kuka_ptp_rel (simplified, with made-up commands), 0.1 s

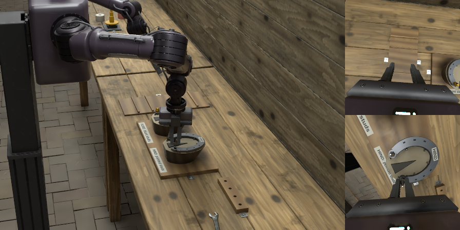R joints 98 40 -124 113 -61 -5 -95, 403 -172 109, 0 -1 -100, 96 -27 0, 12. L joints 80 85 -97 120 -53 -22 -62, 459 348 169, 43 -1 -90, 0 -100 1, 44. Torso joints 860. Camera -25 -1727 1029, 23 86 -45, 97 -25 2

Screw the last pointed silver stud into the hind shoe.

R: PTP_REL {A1 -0.31, A2 0.03, A3 -0.16, A4 -0.16, A5 0.27, A6 -0.26, A7 -0.21}
R: GRIP(0.0)
